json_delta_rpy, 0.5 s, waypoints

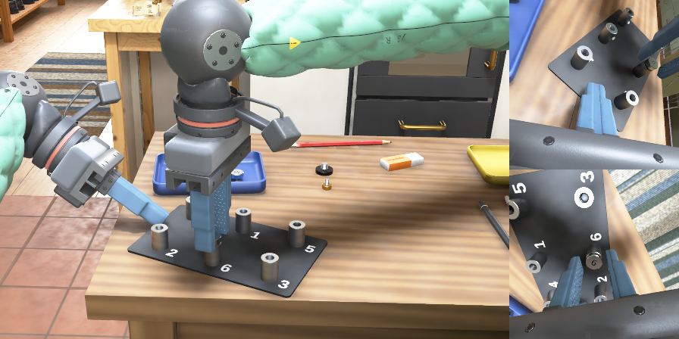R 701 -129 863, 0 0 -100, -44 90 0, 29. L 803 -128 838, -66 -48 -58, -71 64 28, 0. Camera 234 258 1227, 65 -62 -43, -69 -73 1

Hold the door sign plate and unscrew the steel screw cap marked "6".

{"right": {"position": {"x": 0.3, "y": -0.1, "z": 0.1}, "rotation": {"roll": -0.1, "pitch": -0.2, "yaw": -64.0}}, "left": {"position": {"x": -0.5, "y": 0.0, "z": -3.7}, "rotation": {"roll": 0.4, "pitch": -0.2, "yaw": 0.0}}}
